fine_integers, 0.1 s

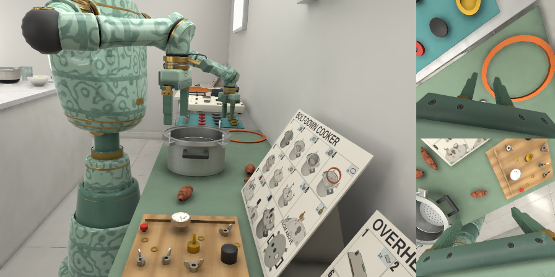R 409 -327 249, 0 0 -100, -1 -100 0, 110. L 396 508 87, 0 0 -100, 87 -50 0, 36. Base. Camera 689 -1120 422, -23 94 -27, 97 25 4
40925,-32738,24913,-31368,90,-25,11000,39598,50786,8726,27170,15739,14,3629,0,0,0

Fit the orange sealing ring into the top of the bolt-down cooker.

40919,-32750,24910,-31368,91,-26,11000,39473,50818,6835,27171,15737,13,3679,6,12,-1
